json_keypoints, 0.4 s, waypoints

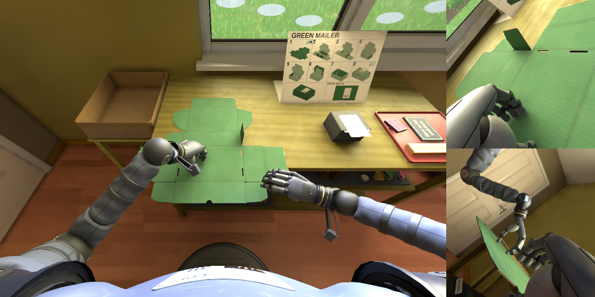R 365 -158 20, 42 66 -62, 3 67 74, 50, tips 15 14 125, 21 79 125, 4 79 125, -12 80 122, -27 82 109. L 458 98 18, 0 0 -100, -84 54 0, 45, tips 16 -18 125, 21 -77 126, 4 -80 125, -12 -80 122, -28 -82 109. Base. Head 0 54. Camera 120 0 586, 58 0 -81, 0 -100 0
{"right": {"points": [314.7, -237.8, 94.4, 363.4, -181.7, -6.2, 365.6, -134.4, 45.8], "thumb": [15.1, 13.9, 124.6], "index": [21.0, 79.2, 125.3], "middle": [4.1, 79.2, 125.0], "ring": [-12.4, 80.0, 121.7], "little": [-27.4, 81.6, 109.3]}, "left": {"points": [457.8, 97.5, 137.6, 430.8, 115.4, 17.5, 485.6, 79.8, 17.6], "thumb": [15.9, -17.9, 124.5], "index": [21.1, -76.6, 125.5], "middle": [4.4, -80.0, 125.4], "ring": [-12.4, -79.5, 121.7], "little": [-27.6, -81.6, 109.3]}, "base": [0.0, 0.0, 0.000], "head": [0.001, 0.950]}

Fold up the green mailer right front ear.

{"right": {"points": [315.7, -204.5, 85.6, 364.4, -148.5, -15.0, 366.6, -101.1, 37.1], "thumb": [15.1, 14.2, 124.5], "ring": [-12.4, 80.1, 121.7], "little": [-27.3, 81.2, 109.2]}, "left": {"points": [459.3, 97.0, 126.2, 427.7, 117.7, 6.8, 487.7, 78.7, 5.6], "thumb": [14.8, -15.8, 124.6], "index": [21.9, -84.0, 125.3], "middle": [3.4, -79.9, 126.2], "ring": [-12.4, -79.7, 121.7], "little": [-27.5, -81.2, 109.2]}}
